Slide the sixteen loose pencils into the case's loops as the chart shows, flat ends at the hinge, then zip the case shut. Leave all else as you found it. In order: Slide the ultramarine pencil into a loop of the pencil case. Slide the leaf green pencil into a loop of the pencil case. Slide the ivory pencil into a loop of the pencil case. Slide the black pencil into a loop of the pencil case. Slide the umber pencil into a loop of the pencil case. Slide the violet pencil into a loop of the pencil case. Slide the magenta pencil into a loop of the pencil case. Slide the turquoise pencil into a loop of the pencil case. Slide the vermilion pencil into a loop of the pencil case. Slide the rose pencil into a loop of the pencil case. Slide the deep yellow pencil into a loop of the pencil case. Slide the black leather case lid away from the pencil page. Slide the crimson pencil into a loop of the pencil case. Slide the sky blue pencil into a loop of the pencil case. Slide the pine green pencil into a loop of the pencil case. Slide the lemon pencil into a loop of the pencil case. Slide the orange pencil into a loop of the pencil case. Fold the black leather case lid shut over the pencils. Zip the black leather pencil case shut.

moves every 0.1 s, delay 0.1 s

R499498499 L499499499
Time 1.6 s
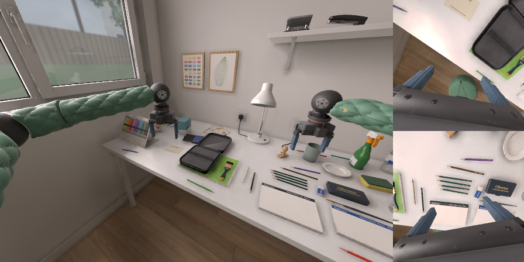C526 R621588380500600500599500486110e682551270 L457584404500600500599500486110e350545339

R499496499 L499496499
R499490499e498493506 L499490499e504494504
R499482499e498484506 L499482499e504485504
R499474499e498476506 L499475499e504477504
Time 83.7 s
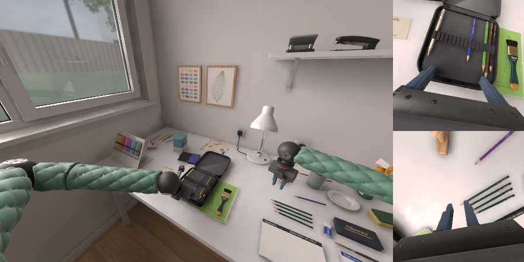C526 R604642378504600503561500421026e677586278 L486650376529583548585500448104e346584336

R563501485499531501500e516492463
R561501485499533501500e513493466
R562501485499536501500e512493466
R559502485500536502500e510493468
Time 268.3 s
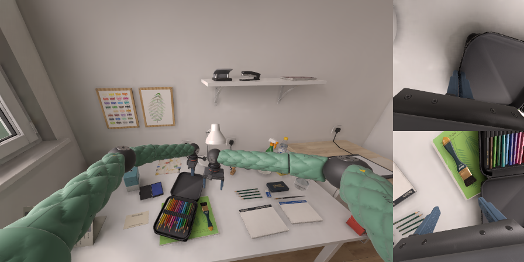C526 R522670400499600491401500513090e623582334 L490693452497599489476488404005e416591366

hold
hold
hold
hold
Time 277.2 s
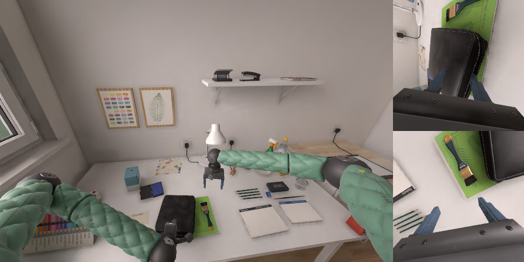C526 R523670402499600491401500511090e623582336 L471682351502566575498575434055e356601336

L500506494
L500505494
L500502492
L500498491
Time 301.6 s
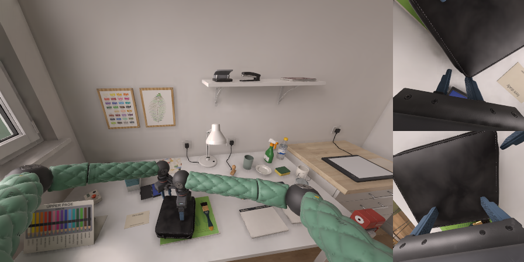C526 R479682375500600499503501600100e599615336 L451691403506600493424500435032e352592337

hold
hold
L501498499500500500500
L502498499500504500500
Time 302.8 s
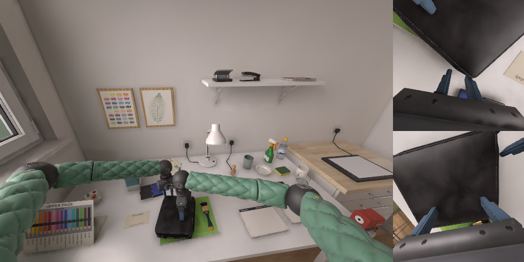C526 R479682375500600499503501600100e599615336 L454691404504600492411500454031e355591340

hold
L501499499500500500500
hold
L500498500
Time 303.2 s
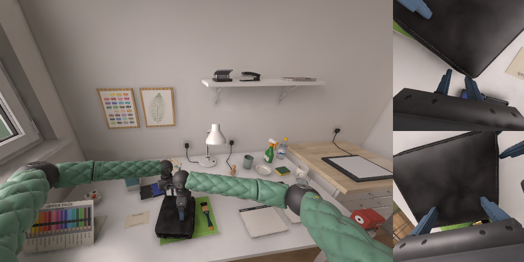C526 R479682375500600499503501600100e599615336 L454691404504600492409500459031e356591340

L499493501
L498488503
L499480504
L499475504
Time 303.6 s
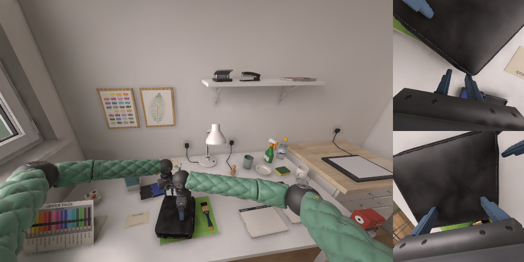C526 R479682375500600499503501600100e599615336 L454688405504600492409500459031e355590340

L500477503
L500484501
L501491501
L501496500
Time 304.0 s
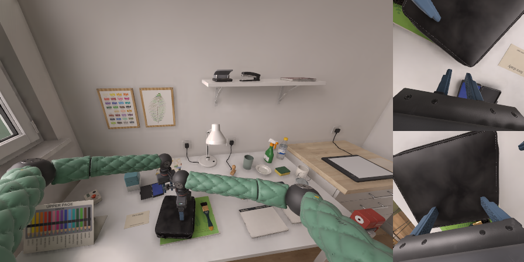C526 R479682375500600499503501600100e599615337 L454680406504600492409500459031e354587340

hold
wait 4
L500499500
hold
hold
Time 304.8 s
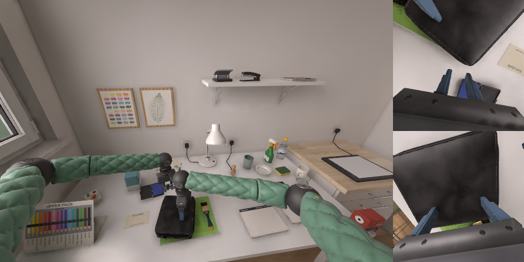C526 R479682375500600499503501600100e599615336 L453679406504600492409500459031e354586340

hold
L501491498500498500540e503497503
L501484495500495500540e500492502
L502484489500489500539e496495498
L503492482499482500500
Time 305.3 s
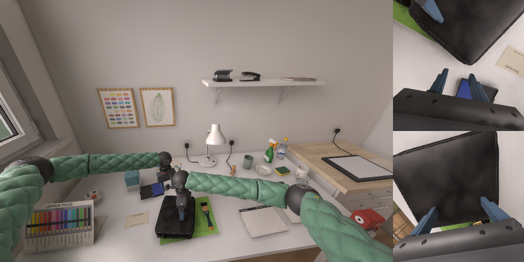C526 R479682375500600499503501600100e599615336 L454676406504600492410500456059e353584339

L503496475499473499500
L504498470499467499500
L504499467499465499500
L504499466499463499500e488505487
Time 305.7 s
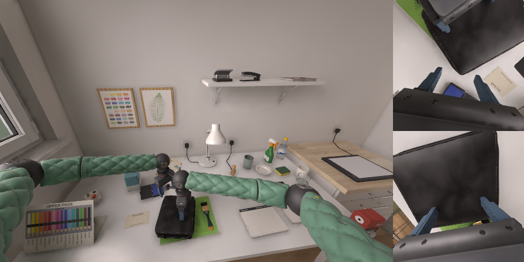C526 R479682375500600499503501600100e599615336 L455674396508599493432500427076e348585335

L505499467499463498500e488504487
L505498467499463498500e487504486
L504499467499463498500e489507486
L504499467499462498500e489507486
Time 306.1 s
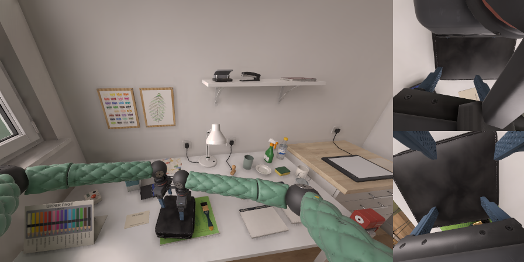C526 R479682375500600499503501600100e599615337 L456674382513599498480501402076e341586328

L504499468500463498500e491507487
L503499467500462499500
L503499467500462499500
R502512498 L503499467501463498500
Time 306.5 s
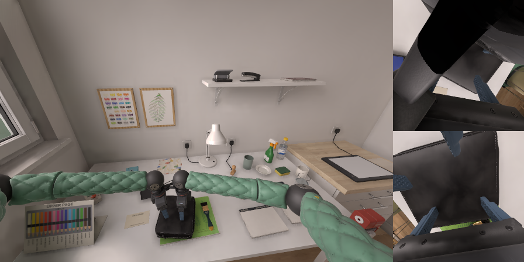C526 R479682376500600499503501600100e599616337 L458674369514599506535500406076e336589322

L503499468501463498500
L503499467501462499500e499512494
L503499467501463499500e501511497
L503499468501464499500
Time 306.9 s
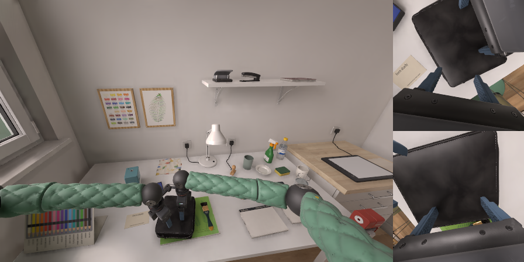C526 R479682376500600499503501600100e599616337 L458674355511598514579500439076e334594317

L502500469501465500500
L501501474501470500500
L501504480501478500500
L501506488501487500500
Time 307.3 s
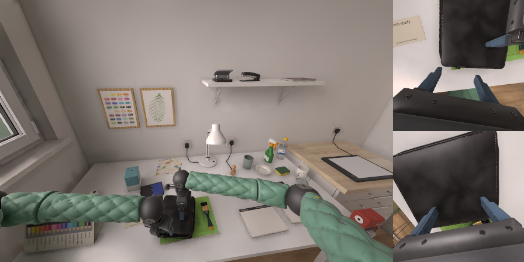C526 R479682376500600499503501600100e599616337 L459674343503598520599500485076e335600316

L501504494500493500500
L501502498
hold
hold
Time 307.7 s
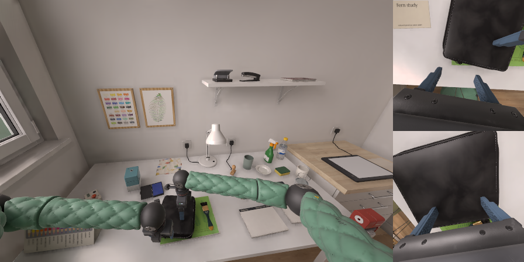C526 R479682376500600499503501600100e599616337 L459676340501598521600500498076e336603315

hold
L501507500500501500460
L501515501500501500460
L500519502501501500460
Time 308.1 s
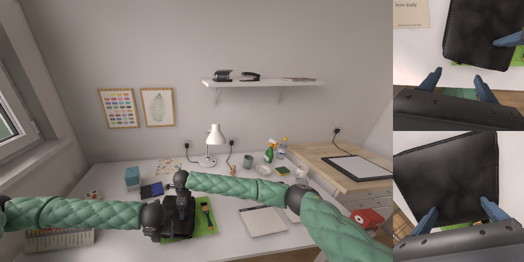C526 R479682376500600499503501600100e599616337 L459678340501598520600500497076e336604315

L500519502501501501468e504505502
L501518503
L502516504500500500500
L501513504
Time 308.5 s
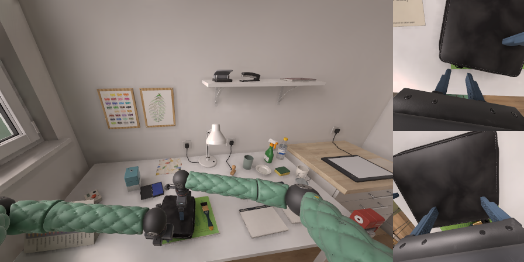C526 R479682376500600499503501600100e599616337 L459686341500598521600500496032e337606316

L500509504
L500504502
hold
hold
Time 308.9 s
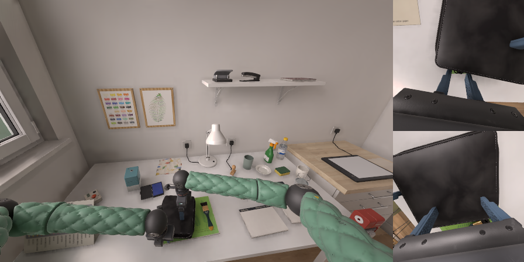C526 R479682376500600499503501600100e599616337 L459691343501598521600500496032e338608315

hold
L496499500
L491499500
L486499500
L484499500500501500500
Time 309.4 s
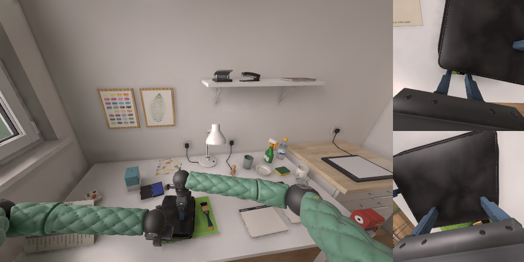C526 R479682376500600499503501600100e599616337 L457691343501598521600500496032e336607314

L484499502500507500500
L487499503500514500500
L489499505500519500500
L490499506500522500500e491483495
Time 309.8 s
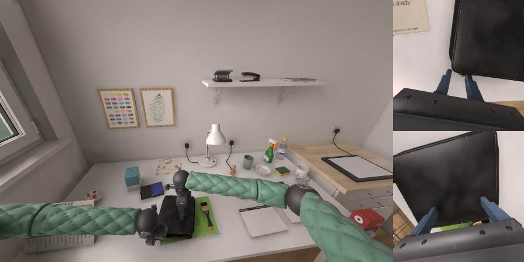C526 R479682376500600499503501600100e599616337 L451691344503598521599500486032e331602309

L490499507500523500500e492483496
L491499508500523500500e493486496
L492499508500523500500e494488496
L493498509501524500500e496488498
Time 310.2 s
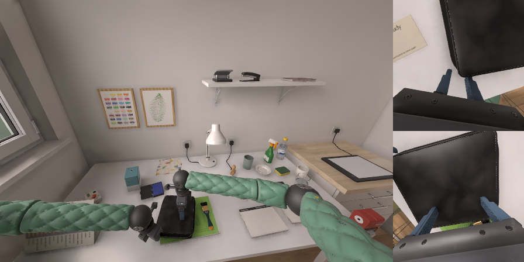C526 R479682376500600499503501600100e599616337 L446691347510598518589500454032e327595306

L494499510501524500500
L494499511500523500500
L495499512500523500500
L496498513501523500500
